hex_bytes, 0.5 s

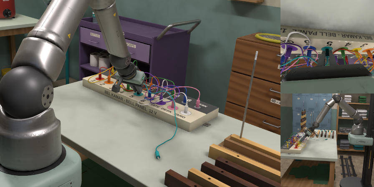R 19 509 1315, 32 75 58, -88 1 47, 11. Camera 573, 2 37 93, 100 -6 0

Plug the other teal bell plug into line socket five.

80A7F77E47FF7EF800C4B
